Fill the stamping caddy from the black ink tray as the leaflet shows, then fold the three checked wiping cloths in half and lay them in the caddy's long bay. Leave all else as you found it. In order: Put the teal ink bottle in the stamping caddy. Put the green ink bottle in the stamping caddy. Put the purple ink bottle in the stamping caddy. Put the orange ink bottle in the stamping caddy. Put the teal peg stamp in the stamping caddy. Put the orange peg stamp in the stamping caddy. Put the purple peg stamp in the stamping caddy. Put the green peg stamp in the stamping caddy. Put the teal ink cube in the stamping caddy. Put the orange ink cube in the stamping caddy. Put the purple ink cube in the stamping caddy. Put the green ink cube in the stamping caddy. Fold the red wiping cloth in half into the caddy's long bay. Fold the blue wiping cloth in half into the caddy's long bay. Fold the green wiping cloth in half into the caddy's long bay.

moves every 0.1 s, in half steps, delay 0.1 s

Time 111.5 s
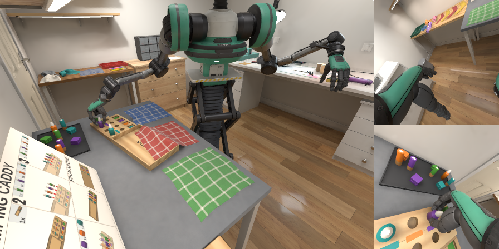C532 R385611447500600500401500490018t515528624i524560626m506562626r490543556l478542551e458559520 L673569455500600500518500598096t515512623i521394624m504394625r487393622l472396602e631561530

hold
Rt501514496i499493498m500493497
Rt500505499i500498499m500498499
Rt500499500i500501500m500501500
Rt500499500i500501500m500501500
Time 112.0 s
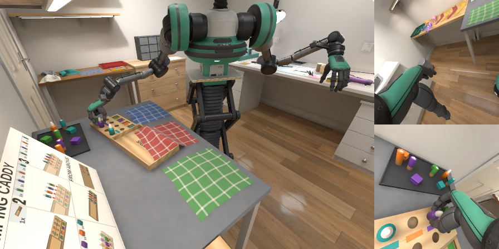C532 R385611447500600500401500489020t515527625i524561626m506563626r490543556l478542551e458559520 L673569455500600500518500598096t515512623i521394624m504394625r487393622l472396602e631561530

Rt500498500i499502500m500502500
Rt500498500i500502500m500502500
Rt500495500i500508500m500507500r500499501l500499501
Rt500490500i500513500m500512500r500500503l500500503
Rt500492500i500512500r500499504l500499504
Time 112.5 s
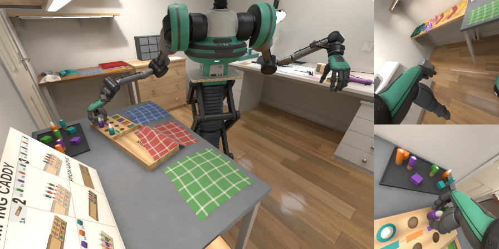C532 R385611447500600500401500490029t515523625i524566626m506568626r490542556l478542551e458559520 L673569455500600500518500598096t515512623i521394624m504394625r487393622l472396602e631561530

Rt500496500r500497504l501498506
Rr500498506
Rl500499502
Rr500500504l500500502
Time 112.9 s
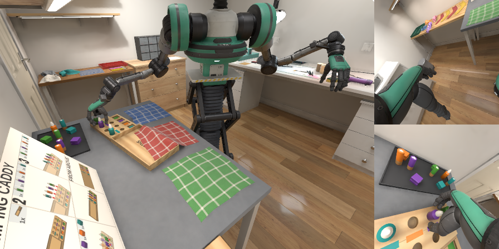C532 R385611447500600500401500490044t515517625i524576626m506576626r490540564l478540557e458560520 L673569455500600500518500598096t515512623i521394624m504394625r487393622l472396602e631561530

hold
hold
Rr500500501
Rl501499501
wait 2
R500490500
R500478500
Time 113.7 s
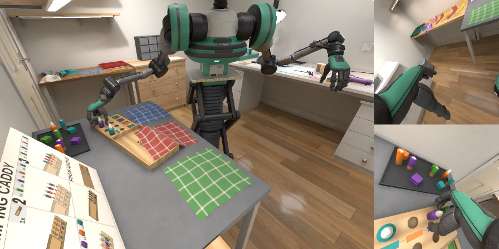C532 R385611447500600500401500490044t515517625i524576626m506576626r490540566l479539560e458559520 L673569455500600500518500598096t515512623i521394624m504394625r487393622l472396602e631561530

R500462500
R498450498
R492446498
R482448497
